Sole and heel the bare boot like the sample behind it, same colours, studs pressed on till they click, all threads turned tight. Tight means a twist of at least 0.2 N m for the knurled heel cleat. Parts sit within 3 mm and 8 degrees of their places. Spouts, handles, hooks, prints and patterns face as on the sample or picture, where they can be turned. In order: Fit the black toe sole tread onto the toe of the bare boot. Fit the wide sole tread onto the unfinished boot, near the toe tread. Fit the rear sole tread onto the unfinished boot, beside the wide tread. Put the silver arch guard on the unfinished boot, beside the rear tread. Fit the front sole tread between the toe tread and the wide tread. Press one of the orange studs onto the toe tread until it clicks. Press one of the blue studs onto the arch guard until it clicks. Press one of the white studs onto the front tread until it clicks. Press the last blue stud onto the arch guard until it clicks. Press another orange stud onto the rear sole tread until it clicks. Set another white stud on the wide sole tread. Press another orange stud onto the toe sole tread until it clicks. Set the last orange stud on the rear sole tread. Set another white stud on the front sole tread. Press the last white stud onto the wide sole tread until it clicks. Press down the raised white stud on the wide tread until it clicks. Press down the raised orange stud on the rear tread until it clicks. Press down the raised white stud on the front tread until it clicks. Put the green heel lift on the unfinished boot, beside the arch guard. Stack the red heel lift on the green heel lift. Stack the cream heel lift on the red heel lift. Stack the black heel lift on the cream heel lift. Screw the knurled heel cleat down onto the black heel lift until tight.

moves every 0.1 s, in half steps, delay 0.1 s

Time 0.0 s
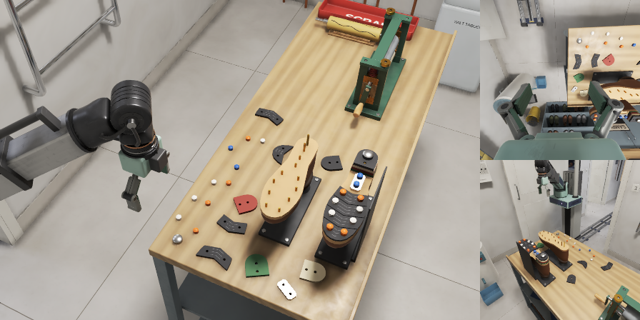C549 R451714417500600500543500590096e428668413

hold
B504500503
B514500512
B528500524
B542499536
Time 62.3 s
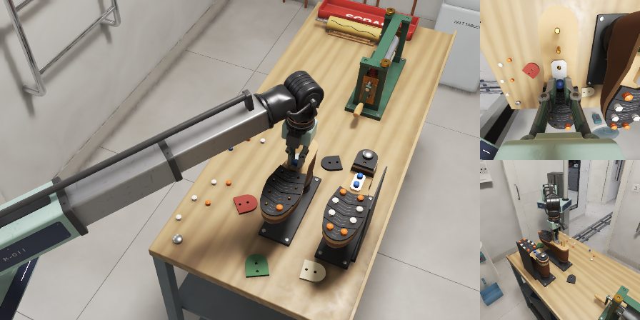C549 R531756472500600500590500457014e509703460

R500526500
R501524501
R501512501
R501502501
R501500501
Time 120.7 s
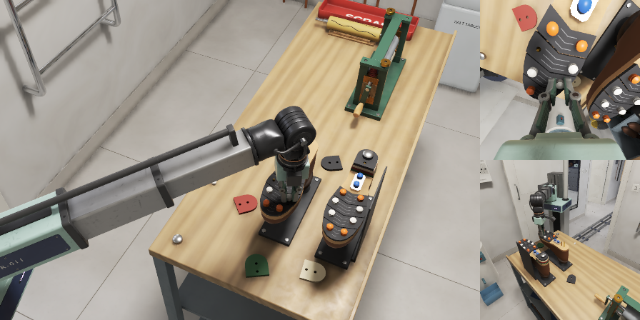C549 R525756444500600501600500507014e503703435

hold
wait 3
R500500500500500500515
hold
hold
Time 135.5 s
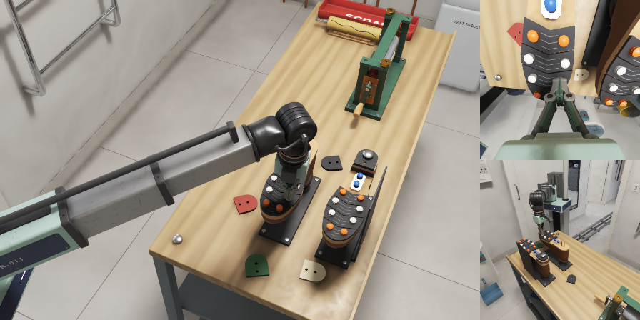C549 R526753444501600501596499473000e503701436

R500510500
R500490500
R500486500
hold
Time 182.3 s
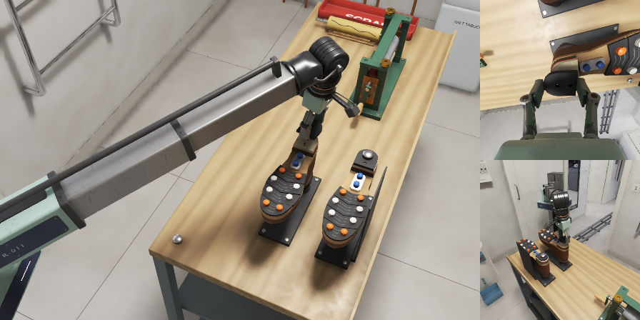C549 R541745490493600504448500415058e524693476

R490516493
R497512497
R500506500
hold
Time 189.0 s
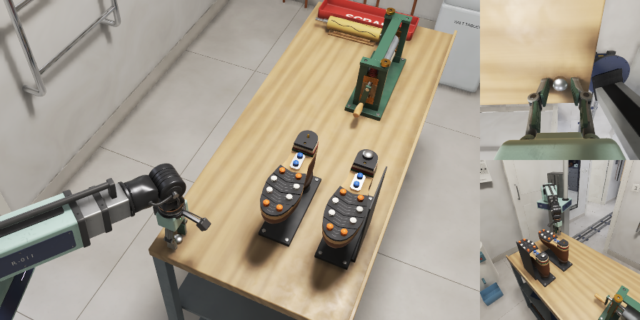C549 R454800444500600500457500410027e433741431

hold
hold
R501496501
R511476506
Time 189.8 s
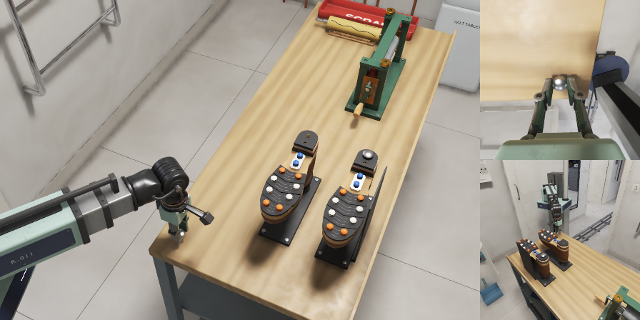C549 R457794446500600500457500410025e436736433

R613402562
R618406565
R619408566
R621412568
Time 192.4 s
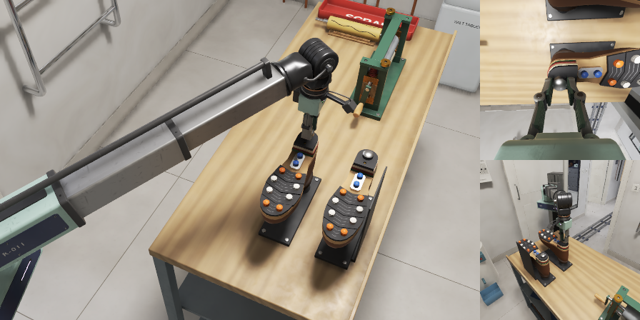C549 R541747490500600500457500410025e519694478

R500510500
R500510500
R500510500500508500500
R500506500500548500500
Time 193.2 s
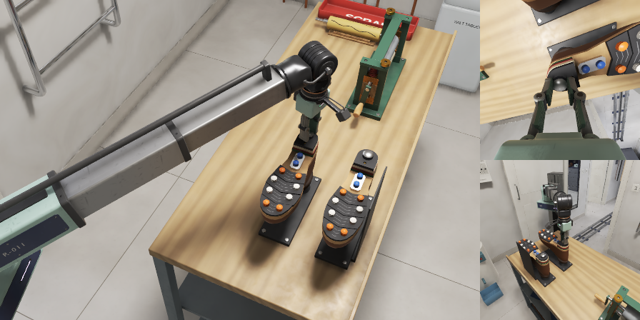C549 R540749490500600500426500433025e519696478

R500504500501654501500
R500504500501656501500
R500504500500656500500
R500504500500654500500
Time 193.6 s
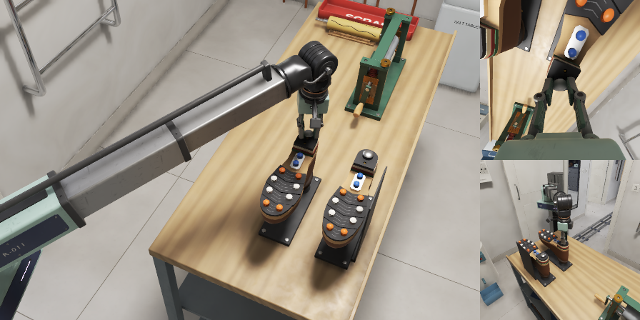C549 R540749490500600500400500510025e519696478

R500504500500654500500
R500504500500654500500
R500504500501656501500
R500504500501656501500
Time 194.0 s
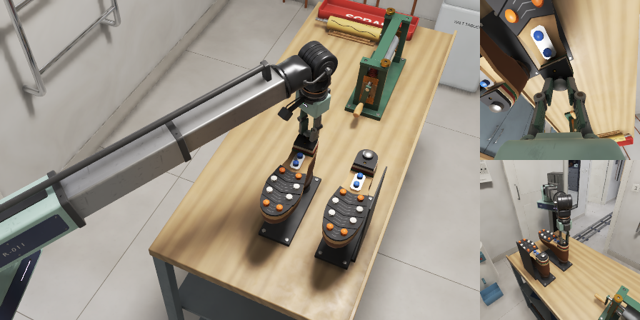C549 R540749490500600500442500581025e519696478

R500504500501656501500
R500504500500654500500
R500504500500654500500
R500504500501654501500
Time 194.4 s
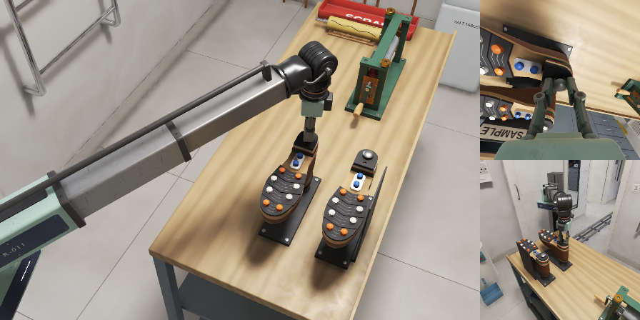C549 R540749490500600500533500595025e519696478

R500504500501656501500
R500504500501656501500
R500504500500656500500
R500504500500654500500
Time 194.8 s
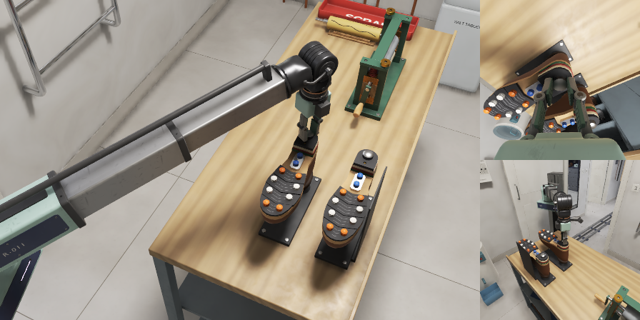C549 R540749490500600500593500538025e519696478

R500504500500654500500
R500504500500654500500
R500504500500648500500
R500504500500608500500
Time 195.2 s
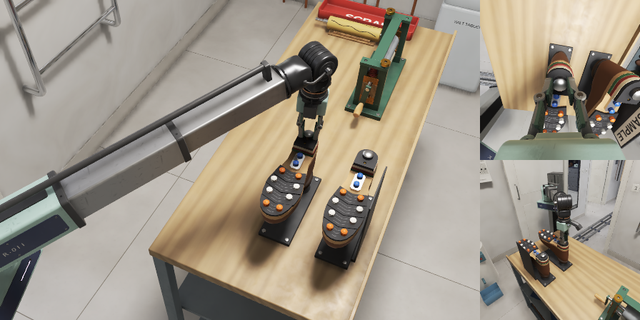C549 R540749490500600500594500466025e519696478

R500504500500562500500
R500504500500526500500
hold
hold
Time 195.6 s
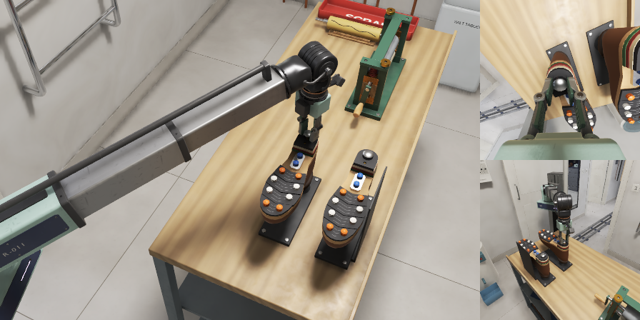C549 R540749490500600500568500427025e519696478

hold
hold
R500500500
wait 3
R500502500500450500510
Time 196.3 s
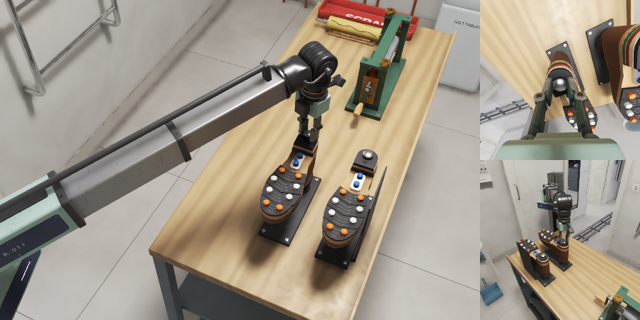C549 R540749490500600500567500426025e519696478

R500504500500400500509
R500504500500358500500
R500502500500344500500
R500500500500338500500
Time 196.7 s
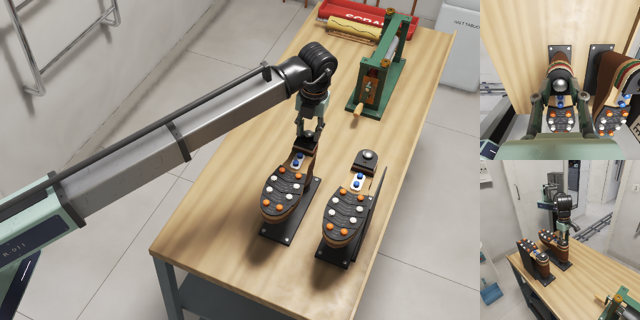C549 R540750490500600500598500479035e519697478

R500500500500338500500
R500500500500336500500
R500500500500336500500
R500500500500336500500
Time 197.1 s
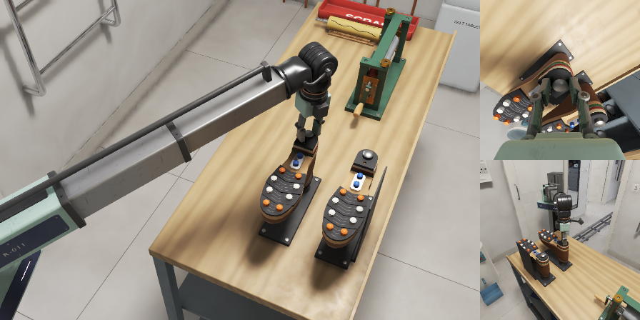C549 R540750490500600500577500564035e519697478

R500500500500336500500
R500500500500338500500
R500500500500338500500
R500500500500338500500
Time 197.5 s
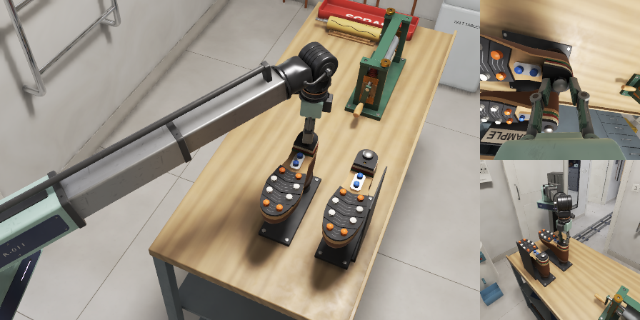C549 R540750490500600500498500600035e519697478

R500500500500336500500
R500500500500336500500
R500500500500336500500
R500500500500336500500
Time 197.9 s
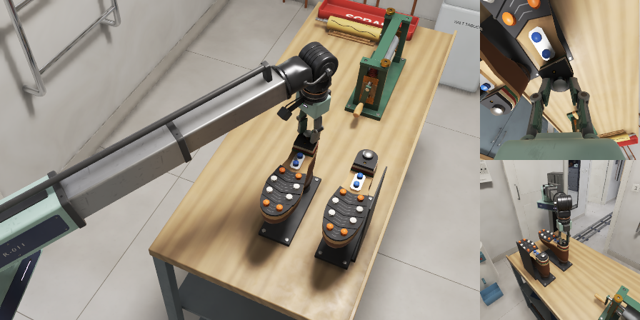C549 R540749490500600500428500569035e519697478

R500500500500336500500
R500500500501336499500
R500500500501338499500
R500500500501338499500
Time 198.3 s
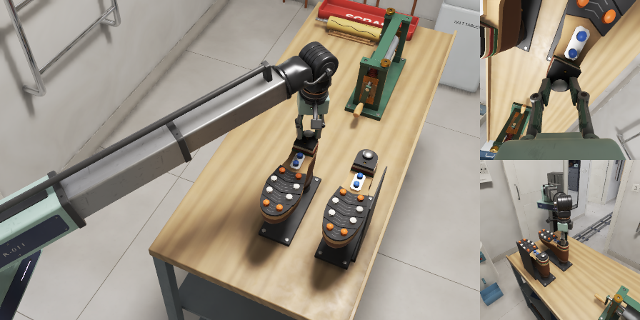C549 R540750490500600500403500475035e519697478

R500500500500336500500
R500500500500336500500
R500500500500336500500
R500500500500336500500
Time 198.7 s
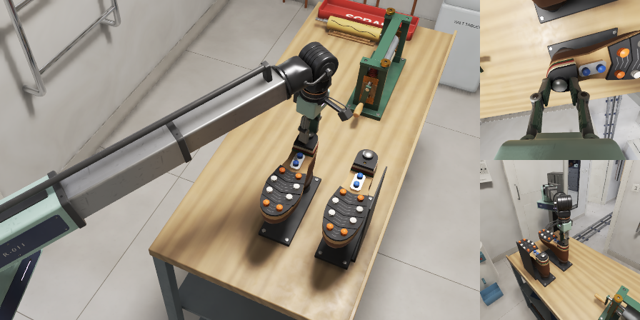C549 R540749490499600500459500409035e519697478

R500500500500346500500
R500500500500386500500
hold
hold
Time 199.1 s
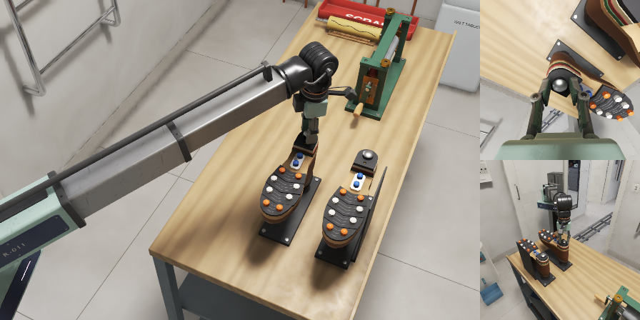C549 R540749490499600500524500403035e520697478

hold
hold
hold
R500500500500550500487
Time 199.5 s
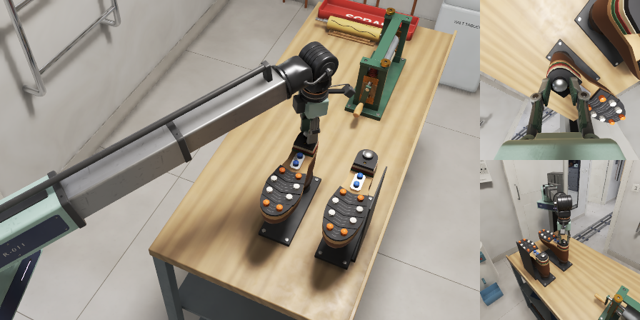C549 R540749490499600500530500405035e520697478

R500500500500600500500
R500500500500640500500
R500500500500656500500
R500500500500660500500
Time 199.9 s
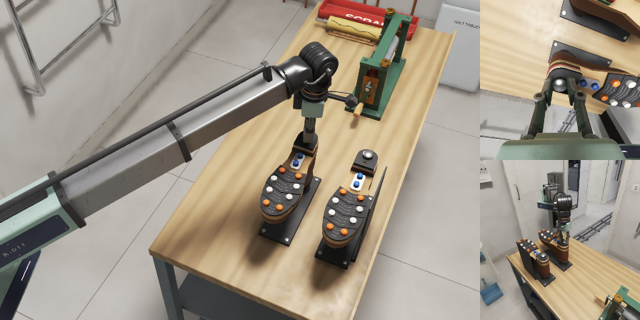C549 R540750490499600500469500405026e519697478

R500500500500662500500
R500500500500664500500
R501500499500664500500
R501500499499664501500
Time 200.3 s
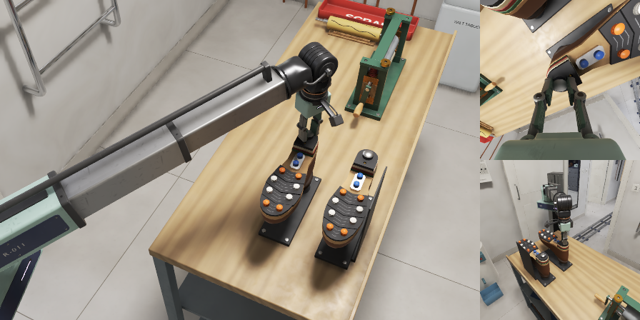C549 R540750490500600500411500455026e519697478

R501500499499664501500
R500500500499664501500
R500500500500664500500
R500500500500662500500
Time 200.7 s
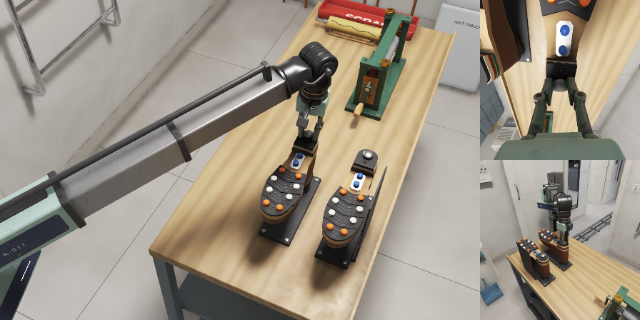C549 R540750490500600500409500542026e519697478

R499500499500662500500
R499500499500662500500
R499500499500664500500
R499500499500664500500
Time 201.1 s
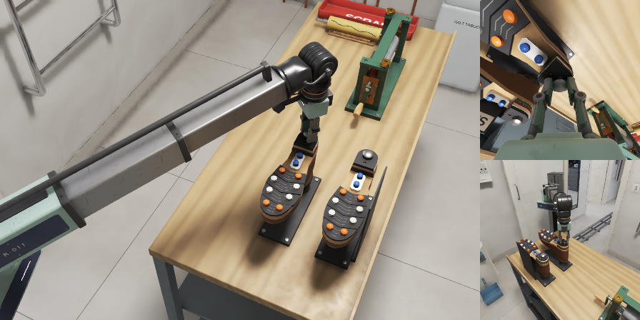C549 R540750490500600500487500599026e519697478

R500500500500664500500
R500500500501664501500
R500500500501664501500
R500500500500664500500
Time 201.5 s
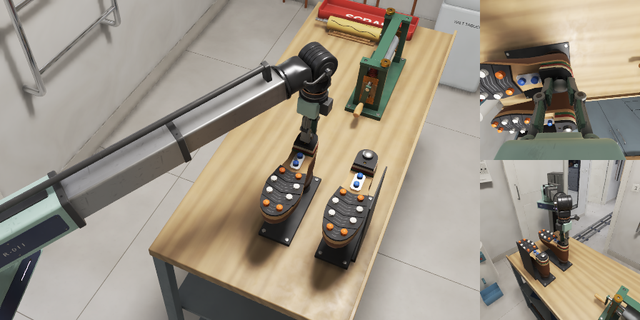C549 R540750490500600500561500579026e519697478

R500500500500662500500
R500500500500662500500
R500498500500664500500
R500498500500664500500
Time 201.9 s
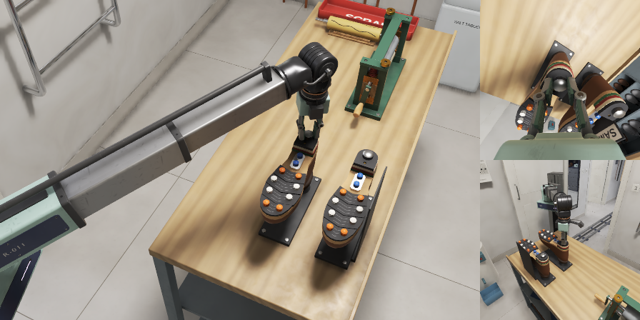C549 R540750490500600500600500502026e519697478

R500498500500656500500
R500498500500614500500
hold
R500498500500526500500
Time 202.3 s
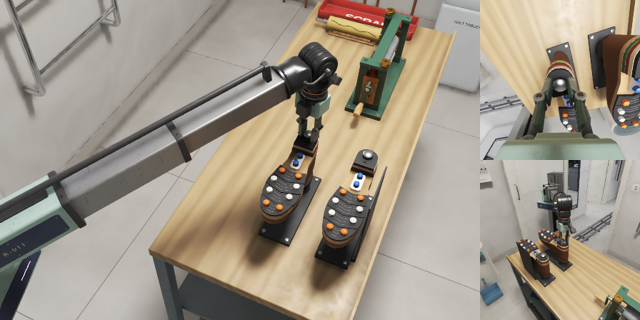C549 R540750490500600500570500429026e519697478

hold
hold
hold
R500498500500450500510
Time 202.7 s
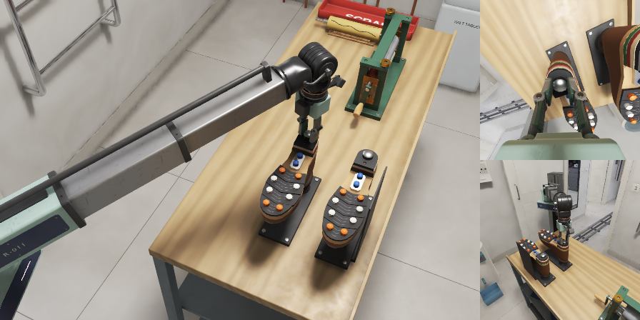C549 R540750490500600500568500427026e519697478

R500498500500400500508
R500498500500360500500
R500500500500344500500
R500502500500338500500
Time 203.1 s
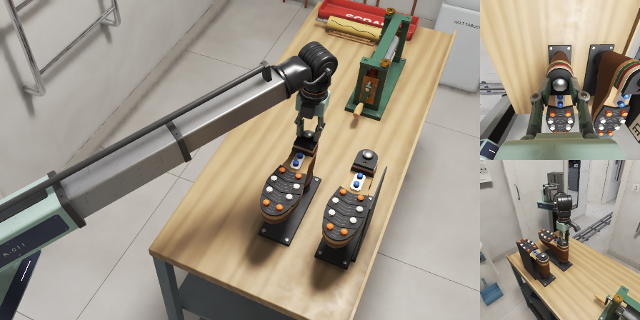C549 R540749490500600500595500469034e519697478

R500500500500336500500
R500500500500336500500
R500500500500338500500
R500500500500338500500
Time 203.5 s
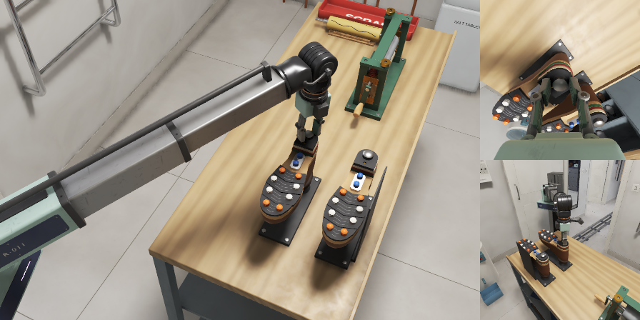C549 R540749490500600500577500564034e519697478

R500500500500338500500
R500500500500336500500
R500500500500336500500
R500500500500336500500
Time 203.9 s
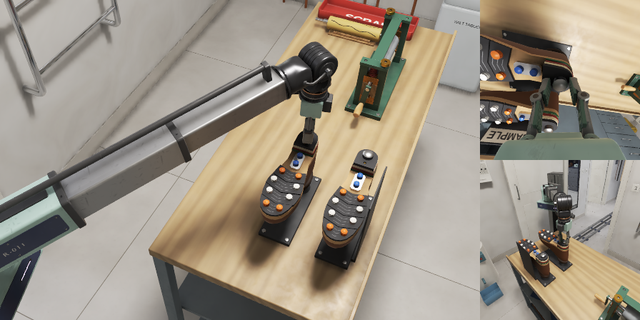C549 R540749490500600500498500600034e519697478

R500500500500336500500
R500500500500338500500
R500500500500338500500
R500500500500338500500
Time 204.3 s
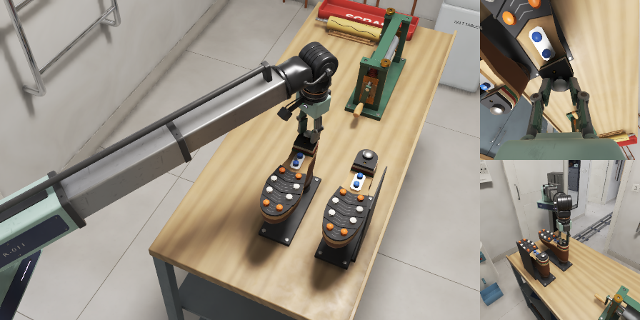C549 R540749490500600500420500561034e519697478

R500500500500336500500
R500500500500336500500
R500500500501336499500
R500500500501336499500
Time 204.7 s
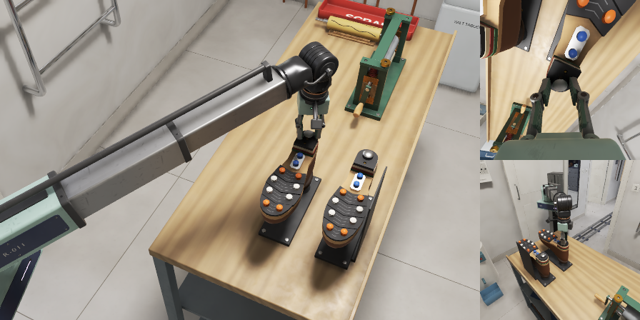C549 R540749490499600500401499486034e520697478

R500500500501336499500
R500500500500336500500
R500500500499338499500
R500500500500338500500
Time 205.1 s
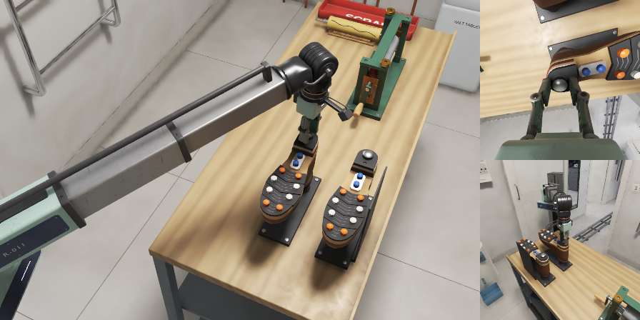C549 R540749490500600500459500409034e519697478

R500500500500346500500
R500500500500386500500
hold
hold
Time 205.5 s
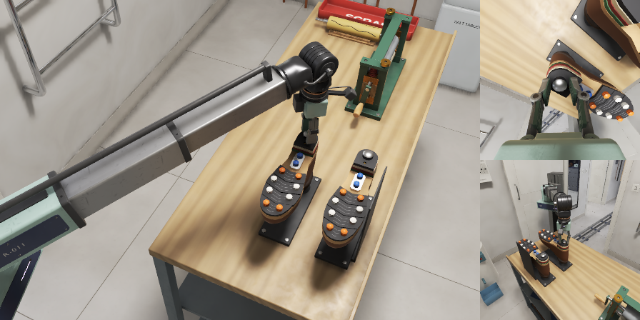C549 R540750490500600500527500404034e519697478

R500500500500492500500
hold
hold
hold
R500500500500550500487
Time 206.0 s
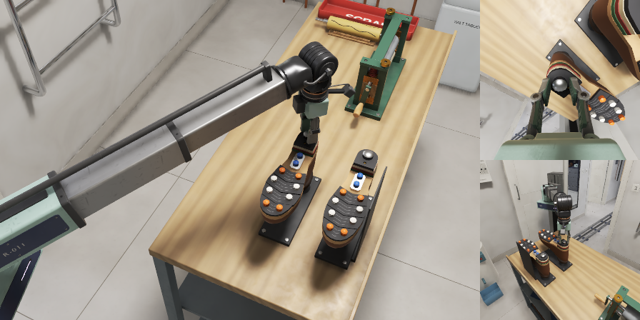C549 R540750490500600500530500405034e519697478

R500500500500600500500
R500500500500642500500
R500500500500656500500
R500500500500662500500
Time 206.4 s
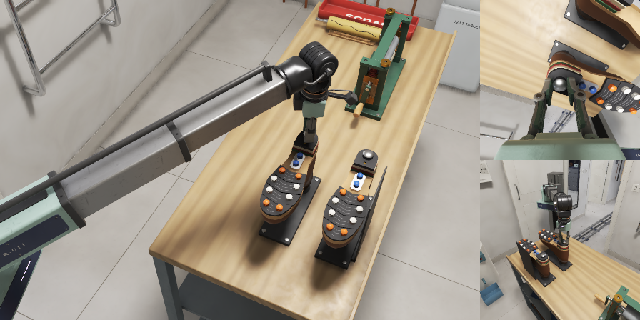C549 R540750490500600500479500402026e519697478

R500500500500662500500
R500500500500664500500
R500500500500664500500
R500500500500664500500
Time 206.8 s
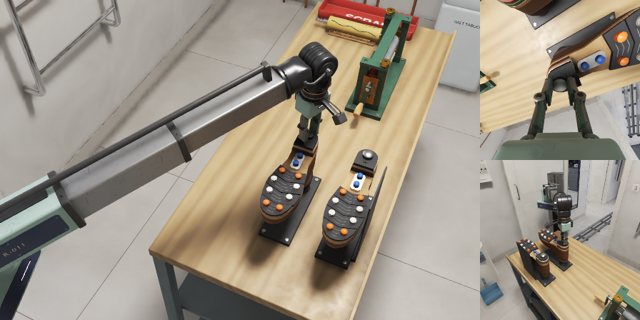C549 R540750490500600500411500455026e519697478

R500500500500664500500
R500500500500662500500
R500500500500662500500
R500500500500664500500
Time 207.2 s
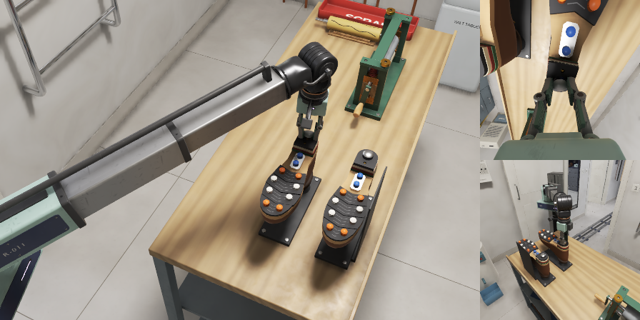C549 R540750490500600500409500542026e519697478

R500500500500664500500
R500500500500664500500
R500500500500664500500
R500500500501664501500
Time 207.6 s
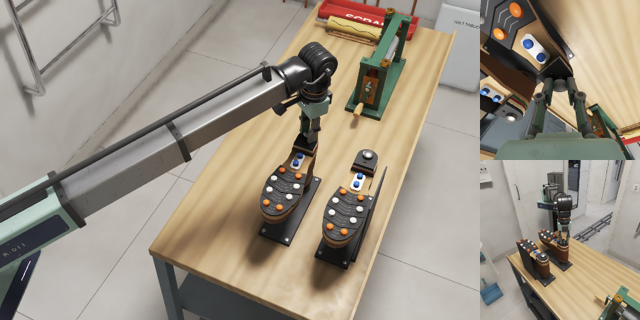C549 R540750490500600500476500597026e519697478

R500500500501664501500
R500500500501662501500
R500500500500662500500
R500500500500664500500
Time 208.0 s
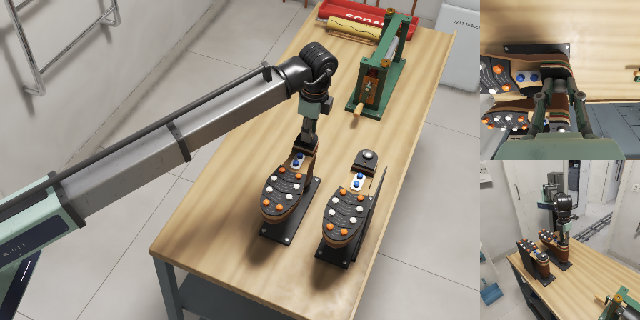C549 R540750490500600500561500579026e519697478

R500498500500664500500
R500498500500664500500
R500498500500664500500
R500498500500664500500
